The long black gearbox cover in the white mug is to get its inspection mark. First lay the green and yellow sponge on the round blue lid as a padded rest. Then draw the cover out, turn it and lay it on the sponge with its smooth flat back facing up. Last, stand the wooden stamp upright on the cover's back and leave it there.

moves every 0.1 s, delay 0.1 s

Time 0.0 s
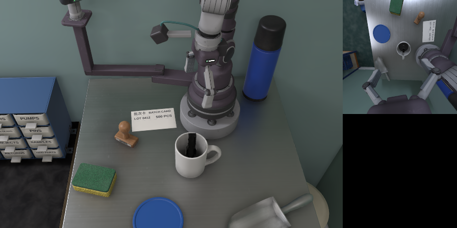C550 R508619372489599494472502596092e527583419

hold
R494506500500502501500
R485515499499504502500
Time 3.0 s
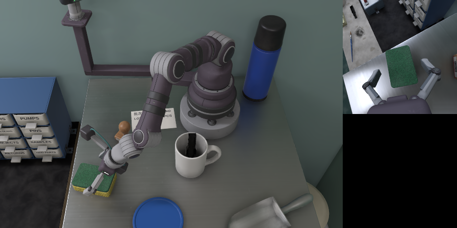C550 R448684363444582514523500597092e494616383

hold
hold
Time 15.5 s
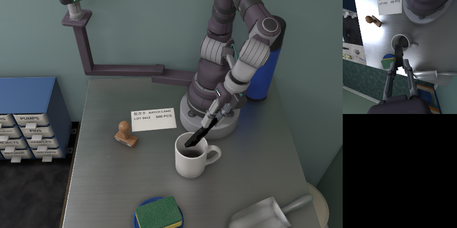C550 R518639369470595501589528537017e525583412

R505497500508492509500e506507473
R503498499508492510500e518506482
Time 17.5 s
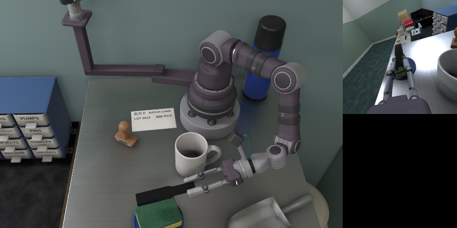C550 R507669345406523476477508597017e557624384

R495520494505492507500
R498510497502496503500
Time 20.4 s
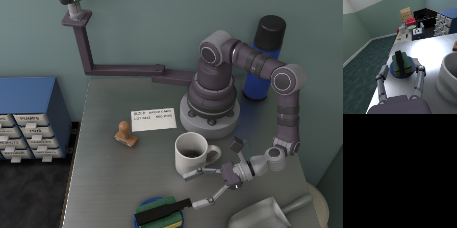C550 R506668345407530478477502597059e557624384

R466484533501515481500
R465491540500515482500
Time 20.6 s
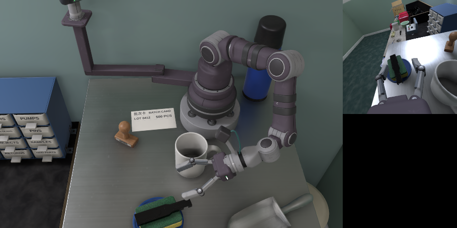C550 R501664349410540486486502599059e552614383

R465496545500515482500
R465500549500516482500
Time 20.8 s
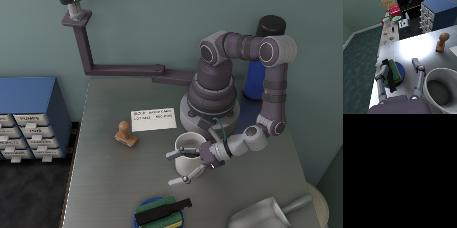C550 R495663356414550494495504600059e547606384

R465502552499516482500
R465504554499516482500
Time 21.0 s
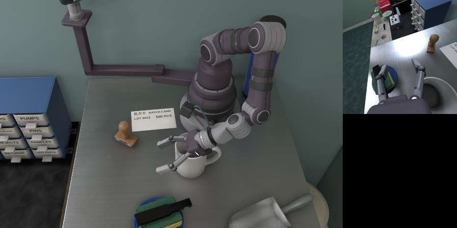C550 R489663364419559501504503600059e540599386

R466505555499516482500
R468505553499516483500
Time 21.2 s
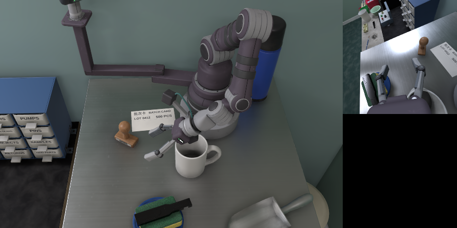C550 R483663373426567508513503599059e534594389

R471505550499515484500
R475504544499513487500
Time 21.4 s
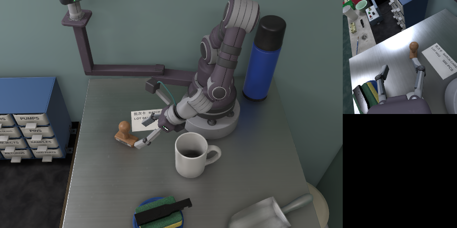C550 R477664382435574514523502597059e528591392

R480503537499510490500
R487502524499507494500
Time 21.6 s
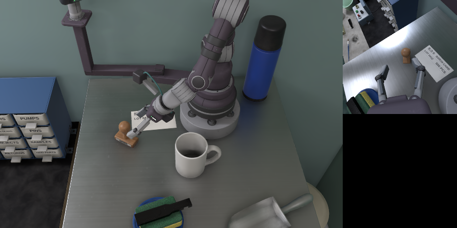C550 R473665389442579518530501595059e523589395

hold
R498500504500501499500
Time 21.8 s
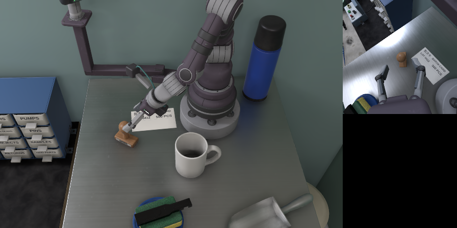C550 R471666393446582519534500594059e520588396

hold
R500500500
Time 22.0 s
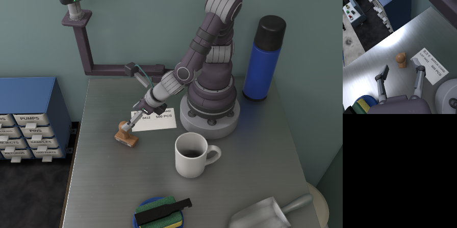C550 R471665394446582519534500594059e520588397

hold
R497506500
R492515502
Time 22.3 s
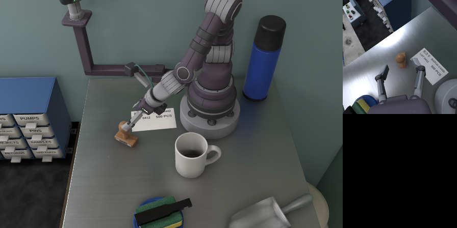C550 R471665394446582519534500594059e520588397

R488524504
R486528505
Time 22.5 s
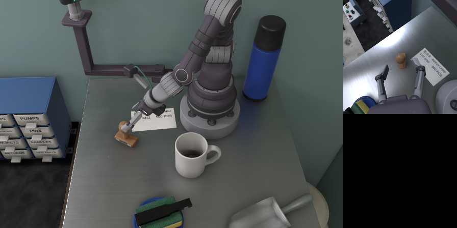C550 R470667394446582519534500594059e519589394

R487527505
R490523504
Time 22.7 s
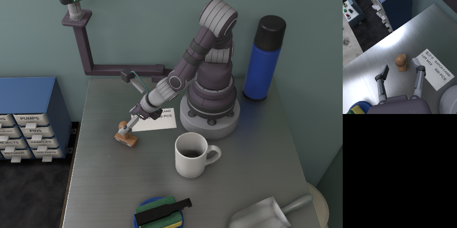C550 R468672395446582520534500594059e517592390

R493516503
hold
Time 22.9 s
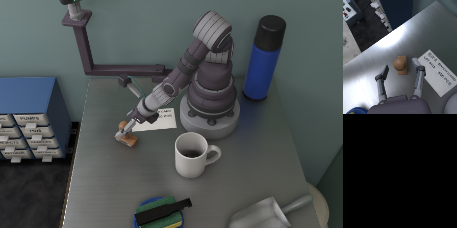C550 R465676396446582520534500594059e514596386

hold
hold
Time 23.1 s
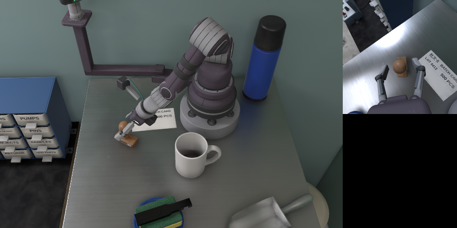C550 R465678396446582520534500594059e513598384

hold
R500500500500500500460
R500500500500500500460
R500500500500500500460
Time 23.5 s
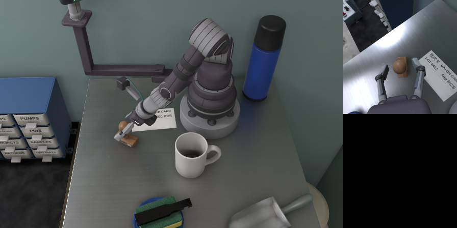C550 R465678396446582519534500594059e513598384

hold
R500500500500500500460
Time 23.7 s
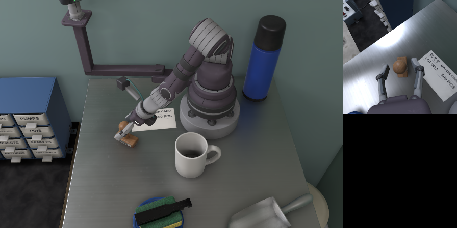C550 R465678396446582519534500594052e513598384

hold
hold
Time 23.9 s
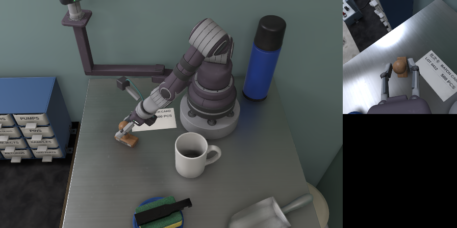C550 R465678396446582519534500594036e513598384

hold
hold
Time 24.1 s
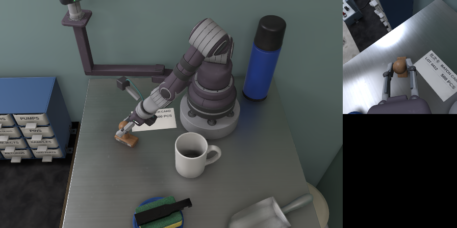C550 R465678396446582519534500594030e513598384

hold
hold
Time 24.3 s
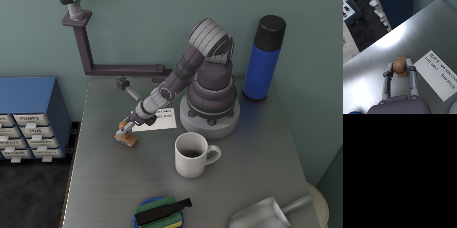C550 R465678396446582519534500594029e513598384

hold
R500487499
R501474496500499500500
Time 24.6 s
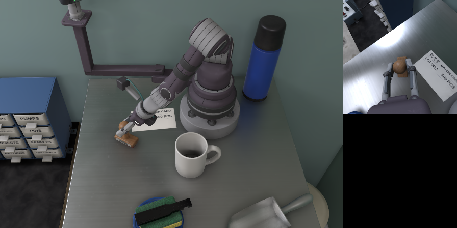C550 R465678396446582519534500594029e513598384

R506466483500493500500
R512467468500487500500
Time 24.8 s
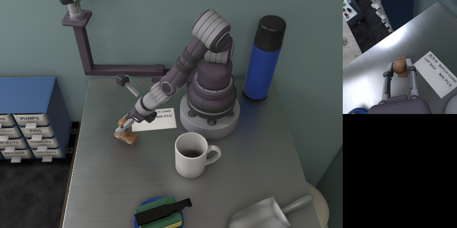C550 R465673395446582519533500594029e514595387

R517472455500481500500
R520478447500478500500
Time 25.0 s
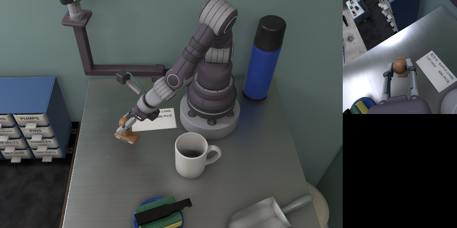C550 R467668389444582514525500597029e517591392

R521482444500476500500
R522484442500476500500
